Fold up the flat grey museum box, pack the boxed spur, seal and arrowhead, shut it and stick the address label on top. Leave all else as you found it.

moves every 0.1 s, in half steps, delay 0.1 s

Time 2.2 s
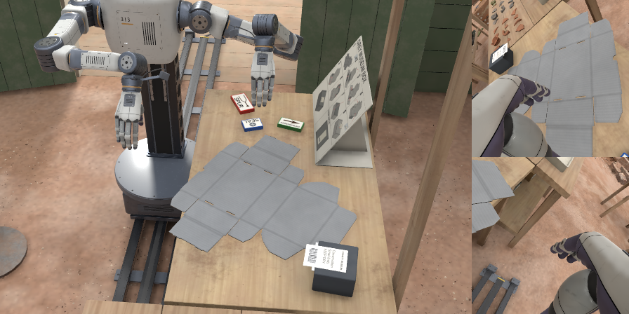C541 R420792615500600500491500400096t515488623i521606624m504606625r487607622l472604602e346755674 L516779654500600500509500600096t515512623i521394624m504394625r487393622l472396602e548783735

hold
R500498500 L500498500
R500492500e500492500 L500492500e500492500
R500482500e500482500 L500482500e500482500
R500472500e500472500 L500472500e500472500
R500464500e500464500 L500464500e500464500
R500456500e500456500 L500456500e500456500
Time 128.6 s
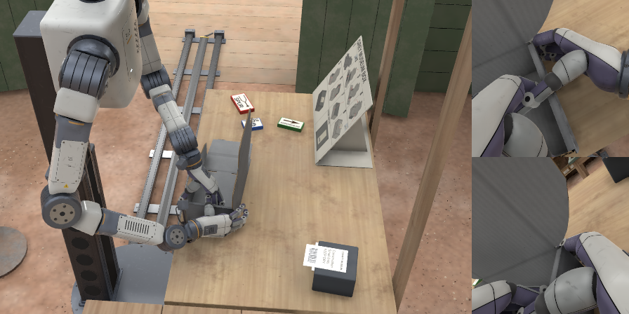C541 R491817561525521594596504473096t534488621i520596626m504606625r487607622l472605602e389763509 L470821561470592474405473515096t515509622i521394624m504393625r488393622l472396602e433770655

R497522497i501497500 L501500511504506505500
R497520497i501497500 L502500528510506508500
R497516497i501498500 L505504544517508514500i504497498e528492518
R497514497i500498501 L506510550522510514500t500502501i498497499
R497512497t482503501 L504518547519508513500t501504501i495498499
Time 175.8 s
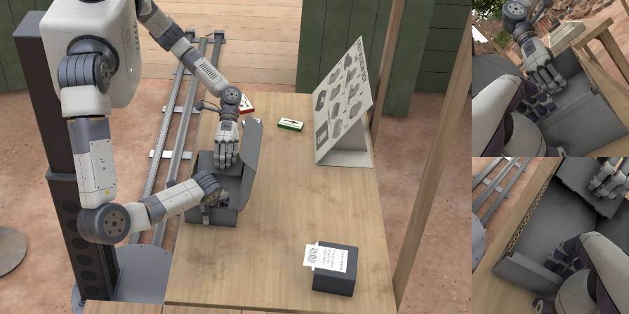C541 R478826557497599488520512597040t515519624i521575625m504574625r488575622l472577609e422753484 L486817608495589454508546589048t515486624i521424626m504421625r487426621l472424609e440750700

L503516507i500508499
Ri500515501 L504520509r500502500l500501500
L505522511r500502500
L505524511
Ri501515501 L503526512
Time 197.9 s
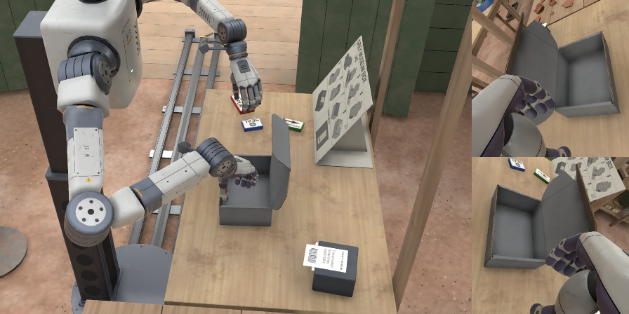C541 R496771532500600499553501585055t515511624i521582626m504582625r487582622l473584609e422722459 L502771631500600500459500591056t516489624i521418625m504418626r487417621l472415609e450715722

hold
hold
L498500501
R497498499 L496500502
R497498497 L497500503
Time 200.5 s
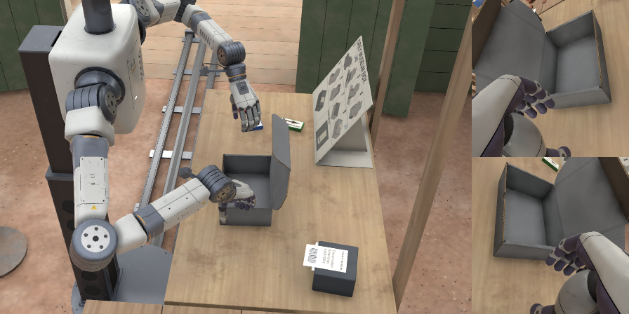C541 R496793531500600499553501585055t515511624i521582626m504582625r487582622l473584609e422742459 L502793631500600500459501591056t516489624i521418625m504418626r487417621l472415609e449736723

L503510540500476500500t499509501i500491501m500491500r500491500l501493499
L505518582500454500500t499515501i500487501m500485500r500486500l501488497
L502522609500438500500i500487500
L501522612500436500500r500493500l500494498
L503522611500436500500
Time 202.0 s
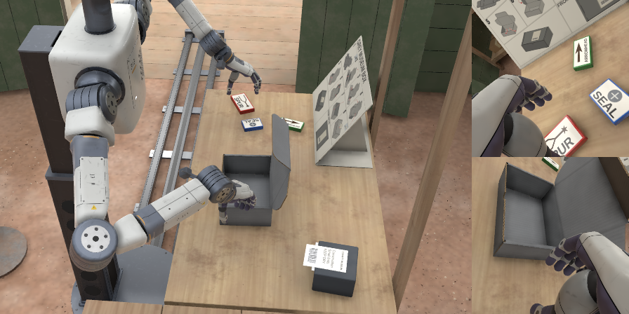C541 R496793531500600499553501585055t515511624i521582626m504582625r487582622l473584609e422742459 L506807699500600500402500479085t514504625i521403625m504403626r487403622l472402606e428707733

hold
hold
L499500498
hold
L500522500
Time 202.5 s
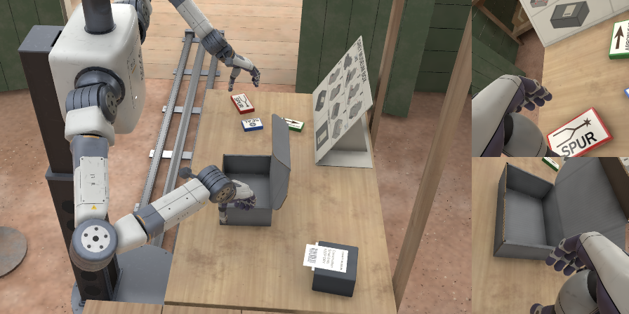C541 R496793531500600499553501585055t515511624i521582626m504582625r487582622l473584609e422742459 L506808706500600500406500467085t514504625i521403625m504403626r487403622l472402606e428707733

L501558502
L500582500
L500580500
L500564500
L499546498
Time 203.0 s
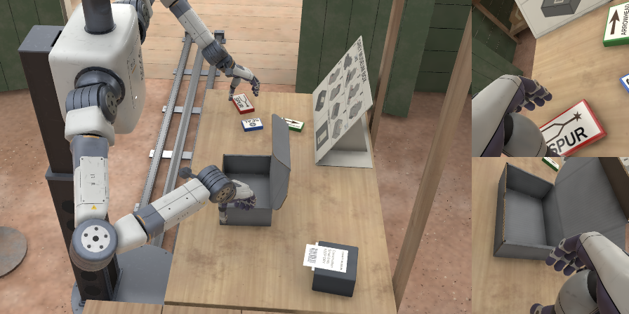C541 R496793531500600499553501585055t515511624i521582626m504582625r487582622l473584609e422742459 L506820706500600499406500467085t514504625i521403625m504403626r487403622l472402606e430717732

L499526498
L500510500
hold
hold
L500500500
hold
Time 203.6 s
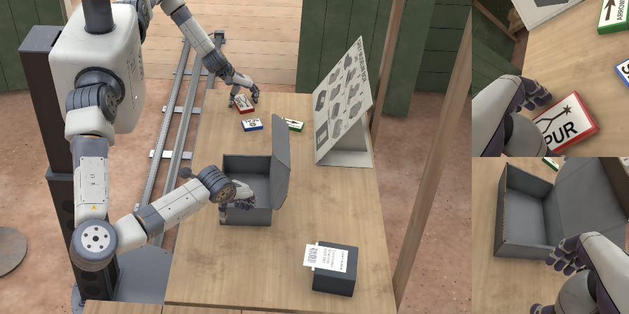C541 R496793531500600499553501585055t515511624i521582626m504582625r487582622l473584609e422742459 L506827706500600500406500467085t514504625i521403625m504403626r487403622l472402606e431722731

hold
hold
L502500499
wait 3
Lt501497500i500505500m500504500r500505500l500504502
hold
Li500505500m500504500r500505500l500504502
Lt500497500i500505500m500504500r500505500l500504502
Li500505500m500505500r500505500l500504502
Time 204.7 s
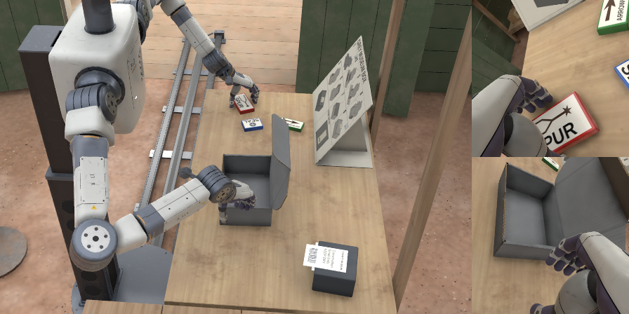C541 R496793531500600499553501585055t515511624i521582626m504582625r487582622l473584609e422742459 L506827706500600500406500467078t515501625i521408625m504407626r487408621l472407608e431722731

Lt500497500i500505500r500505500l500505501
Li500505500m500505499r500505500l500505500
Lt500498499i500505500m500505499r500505500l500505500
Lt500498499i500505500m500505500r500505500l500505500
Lt500497499i500505500m500505500r500505500l500506500
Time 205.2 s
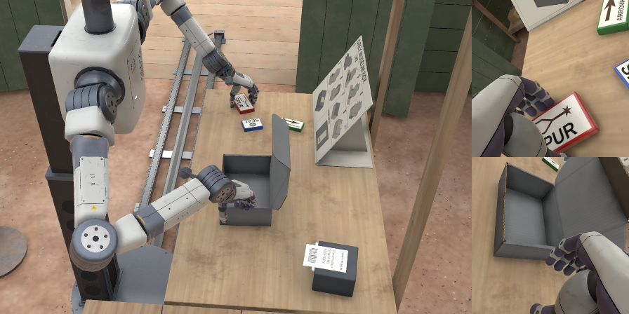C541 R496793531500600499553501585055t515511624i521582626m504582625r487582622l473584609e422742459 L506827706500600500406500467067t515497625i521416625m504414625r487415621l473414609e431722731

Lt500495500i500505500m500505500r500505500l500505500
Lt500493500i500505500m500505500r500505500l500505500
Lt500493500i500505500m499505500r500505500l500506500
Lt500499500i501500500m499505500r500505500
Lt500498500m500499500r501500500l500502500
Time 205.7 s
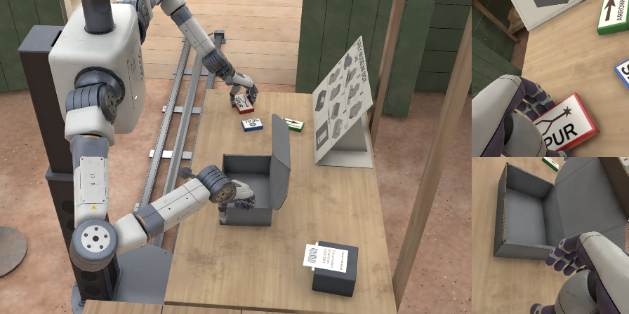C541 R496793531500600499553501585055t515511624i521582626m504582625r487582622l473584609e422742459 L506827706500600500406500467055t516492624i521422625m504422625r487422622l473424609e431722731

Lt500493500i500502500m500499500r500501500
Lt500487500i499505500m501500500
Lt500486499i499507499m500503499
hold
Lt499487499i500508499m500504499l500501500
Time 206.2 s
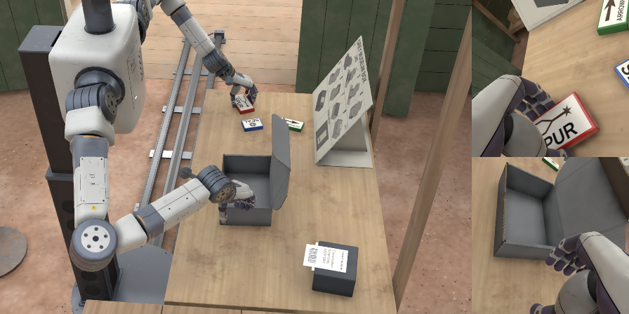C541 R496793531500600499553501585055t515511624i521582626m504582625r487582622l473584609e422742459 L506827706500600500406500467054t516490624i521422625m504421625r487422622l473425609e431722731

hold
Lm500504500
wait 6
L500498500
L500488500
L500472500
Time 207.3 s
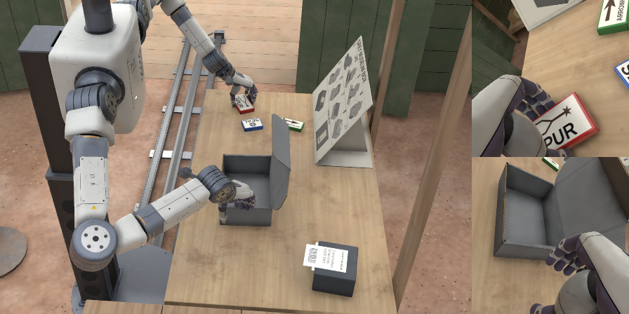C541 R496793531500600499553501585055t515511624i521582626m504582625r487582622l473584609e422742459 L506827706500600500406500467054t515490624i521422625m504422625r487422622l472426609e431722731

L500430500
L500396496
L501388473501514502500
L497410442501528502500
L495440409500546500500
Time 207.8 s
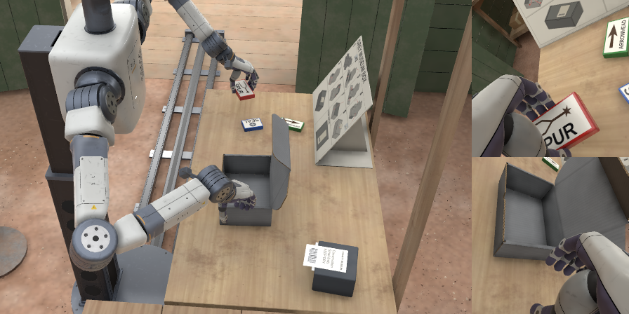C541 R496793531500600499553501585055t515511624i521582626m504582625r487582622l473584609e422742459 L506806701500600500403500475054t515490624i521422625m504422625r487422622l472426609e428707733

L495464390500556500500
L495482379500562500500
L492488374498564501500
L492490374498564501500
L495490375498562501500
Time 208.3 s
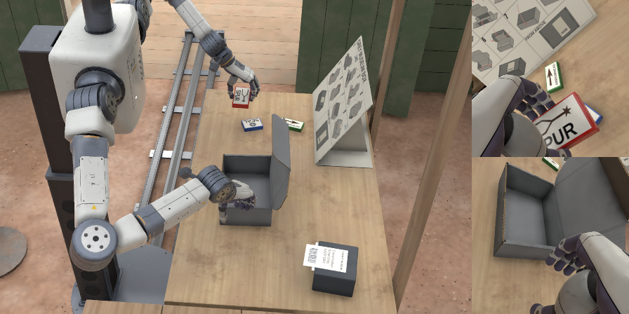C541 R496793531500600499553501585055t515511624i521582626m504582625r487582622l473584609e422742459 L504800673499600500403499524054t515490624i521422625m504422625r487422622l472426609e430713732

L494492373500562500500e537572485
L493494371499564498500
L494494368499564498500
L494496368498562501500
L493496366500560500500
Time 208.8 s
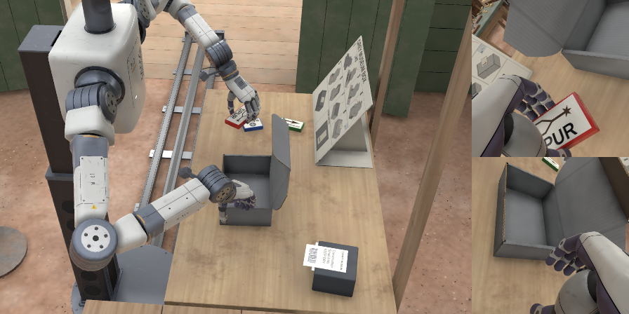C541 R496793531500600499553501585055t515511624i521582626m504582625r487582622l473584609e422742459 L503799642500600500427500569054t515490624i521422625m504422625r487422622l472426609e442732726

L494498368500558500500
L496500367500554500500
L498500368500552500500
L500502368500548500500
L504504366498548501500e592544398
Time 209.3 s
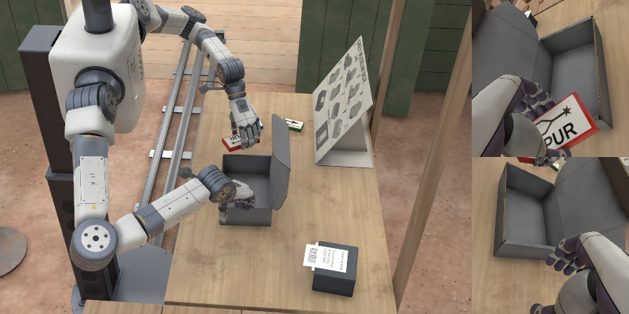C541 R496793531500600499553501585055t515511624i521582626m504582625r487582622l473584609e422742459 L502799613500600501461499592054t515490624i521422625m504422625r487422622l472426609e458747712

L507508367498544501500e588534391
L511508367499542498500
L512510369499540498500t498487499i501508499r501503499
L512512378499536498500
L506508418498524501500
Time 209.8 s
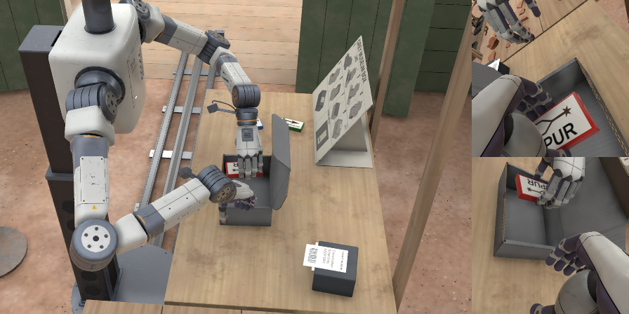C541 R496793531500600499553501585055t515511624i521582626m504582625r487582622l473584609e422742459 L504801578500600500499500600054t515490624i522422625m504422625r488422622l472426609e481757679

L501504464
hold
Lt500487499i499507499r500502500
hold
hold
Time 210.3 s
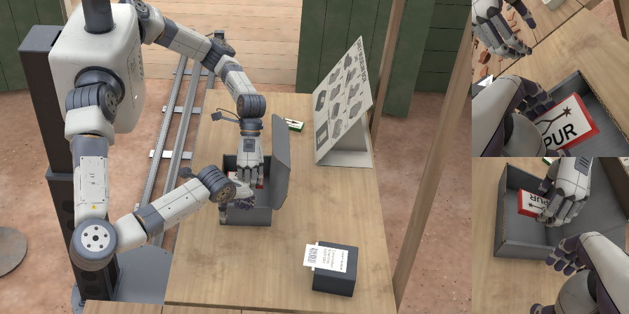C541 R496793532500600499553501585055t515511624i521582626m504582625r487582622l473584609e422742459 L504802574499600500504500600054t514490624i521422625m504422625r488422622l472426609e483757675

L500534500
L499568503
L497586503
L499580503t501487499
L500568500
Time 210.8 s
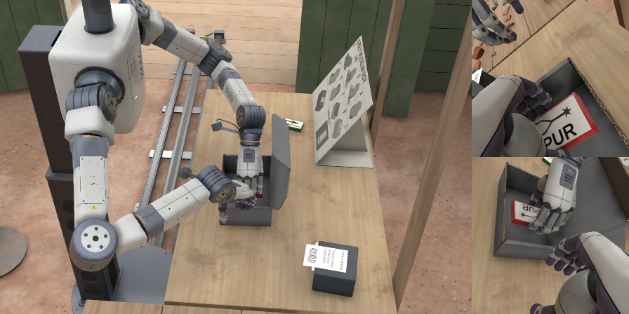C541 R496793531500600499553501585055t515511624i521582626m504582625r487582622l473584609e422742459 L504814574499600500504500600054t514490624i521422625m504422625r488422622l472426609e480761674

L500558500
L500542500
L500530500
L500514500
L500506500
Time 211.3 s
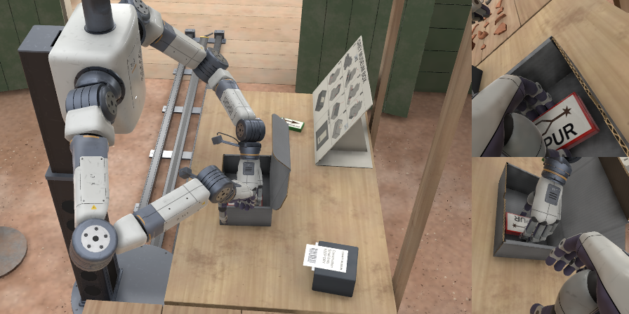C541 R496793531500600499553501585055t515511624i521582626m504582625r487582622l473584609e422742459 L504825574499600500504500600054t515491624i521422625m504422625r488422622l472426609e477765672

hold
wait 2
Lt501493500i500504500m500502500r500501500
Lt500501500i500501500m500501500r500501500
Lt500502500i500498500m500498500r500498500l500498500
Lt499504500i500496500m500496500r500495500l500495500
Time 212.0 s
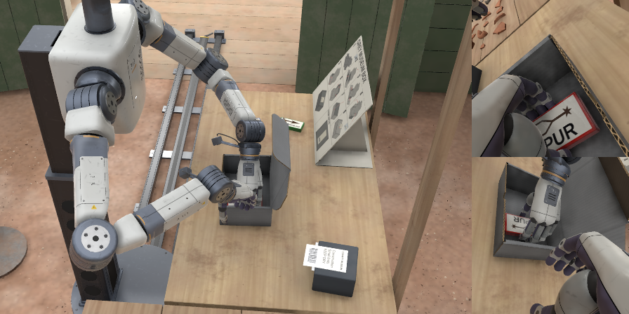C541 R496793531500600499553501585055t515511624i521582626m504582625r487582622l473584609e422742459 L504825574499600500504500600056t515492624i521422626m504422626r488422622l472426609e477765672

Lt500509500i500487500m500488500r500487500l500487500
Lt500511500i500485500m500485500r500485500l500483498
Lt500506500
Li500495500
Lm500499500
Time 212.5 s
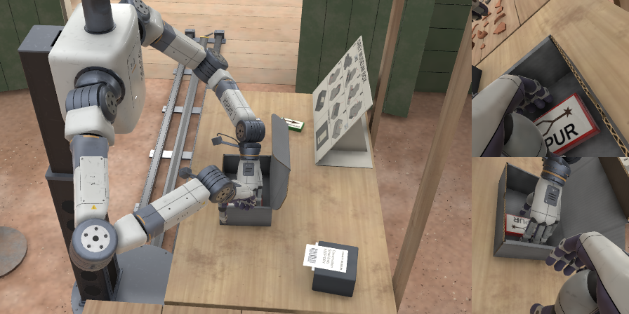C541 R496793531500600499553501585055t515511624i521582626m504582625r487582622l473584609e422742459 L504825574499600500504500600081t515502624i521405626m504405626r488405622l472407607e477765672

Lt500499500
L500498500
L500494500
L500476500
L500450500
L500420500
L500396500
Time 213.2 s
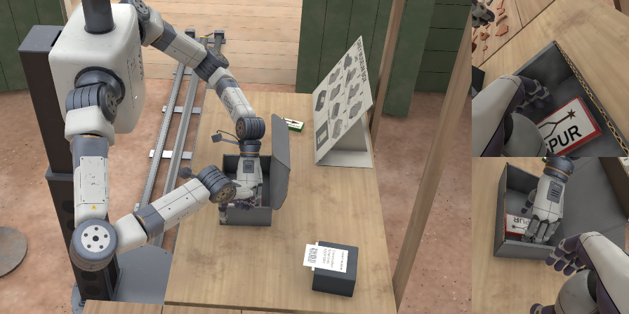C541 R496793531500600499553501585055t515511624i521582626m504582625r487582622l473584609e422742459 L504819574499600500504500600081t515501624i521405626m504406626r488405622l472407607e479763674

L506400526500496500500e520458535
L510428575500488500500
L516458616500478500500
L516474634500470500500
L517480636500462500500
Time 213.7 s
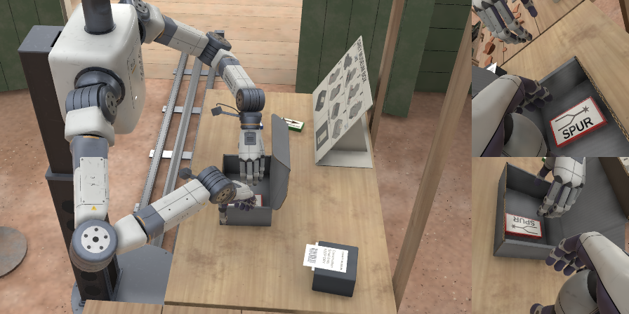C541 R496793531500600499553501585055t515511624i521582626m504582625r487582622l473584609e422742459 L507801589500600500494500600081t515501624i521405626m504406626r488405622l472407607e476754692

L516486634501454502500
L515492632501448502500
L514496635503444501500
L511500629502442499500
L511502623500440500500
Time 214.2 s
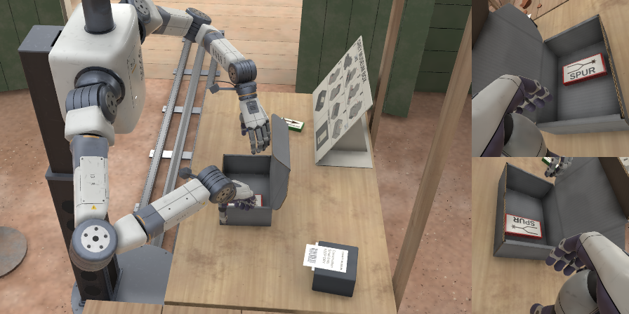C541 R496793531500600499553501585055t515511624i521582626m504582625r487582622l473584609e422742459 L510799618500600500459500591081t515501624i521405626m504406626r488405622l472407607e461746711

L509508610500438500500
L509510600501438502500
L509514591501436502500
L508516584500436500500
L506518579502436499500
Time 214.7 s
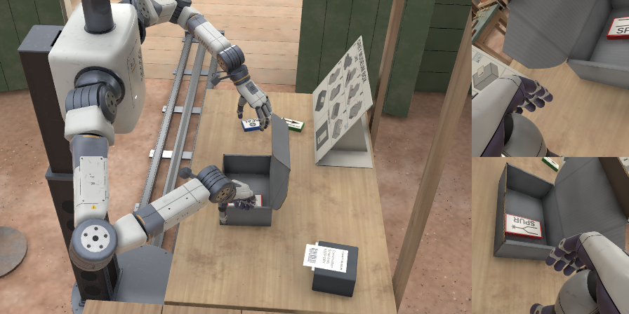C541 R496793531500600499553501585055t515511624i521582626m504582625r487582622l473584609e422742459 L512800644499600500419500559081t515501624i521405626m504406626r488405622l472407607e444736724

L507518576502436499500
L508520574500436500500e482490508
L506522570500436500500
L505522568500436500500
L504522566500436500500
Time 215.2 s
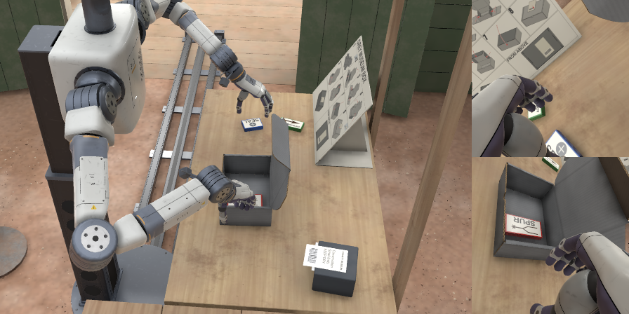C541 R496793531500600499553501585055t515511624i521582626m504582625r487582622l473584609e422742459 L514805664500600500400500505081t515501624i521405626m504406626r488405622l472407607e437734727

L505518553500450500500
L502510528503472501500
hold
hold
hold
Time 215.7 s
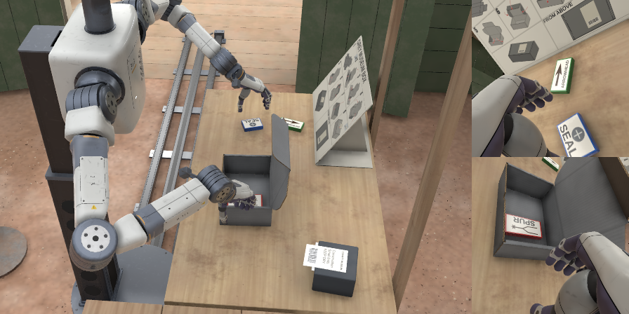C541 R496793531500600499553501585055t515511624i521582626m504582625r487582622l473584609e422742459 L514808673500600500403500476081t515501624i521405626m504406626r488405622l472407607e436736726

L500538500t500508500i500495501m500491500r500492500l500493497
L499574503
L497590503498500501500i500495500r500493500
L499574503i500496499
L500552500
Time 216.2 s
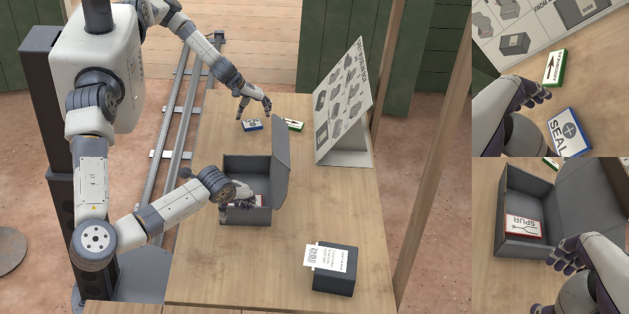C541 R496793531500600499553501585055t515511624i521582626m504582625r487582622l473584609e422742459 L514820673499600500403499477096t515509624i521399626m504397626r487397622l472400604e436743723

L499536498
L500518500
hold
hold
hold
